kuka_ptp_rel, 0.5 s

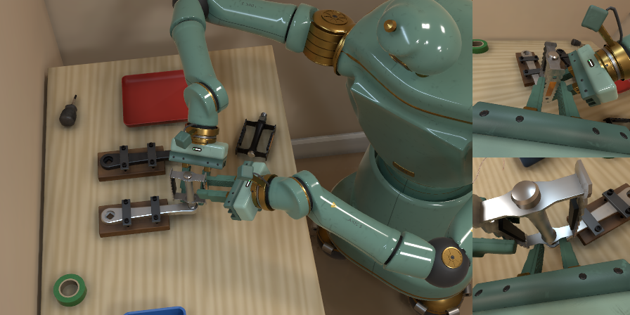R joints 133 72 -103 124 91 -61 49, 615 -262 847, 62 30 -72, 44 -90 1, 27. L joints 105 3 -73 85 82 -45 21, 609 -226 910, 26 -89 -38, -96 -28 0, 23. Torso joints 84. Camera 1229 377 2216, -44 -37 -81, -62 78 -2

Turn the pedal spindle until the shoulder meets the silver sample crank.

R: PTP_REL {A1 -3.05, A2 0.44, A3 2.74, A4 -8.32, A5 20.32, A6 2.30, A7 -33.23}
L: PTP_REL {A1 -0.93, A2 -2.10, A3 -0.20, A4 4.79, A5 -17.09, A6 -7.24, A7 22.65}
L: GRIP(20.2)
